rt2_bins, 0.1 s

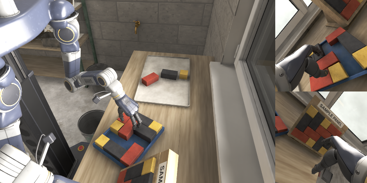R 340 -357 175, 0 0 -100, 100 0 0, 96, tips 15 -12 123, 21 106 124, 4 106 125, -13 107 122, -28 104 102. L 376 38 69, -1 -1 -100, -91 40 1, 62, tips 15 -9 125, 24 -84 125, 6 -89 125, -10 -40 63, -22 -39 56. Base. Camera 572 -522 775, -19 73 -66, 98 21 -4

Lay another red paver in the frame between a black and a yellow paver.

0 128 128 128 128 128 128 0 128 128 128 128 128 128 128 128 128 128 128 128 128 128 128 131 136 135 128 128 138 81 128 128 128 128 128 128 128 131 128 128 128 128 128 128 129 128 128 128
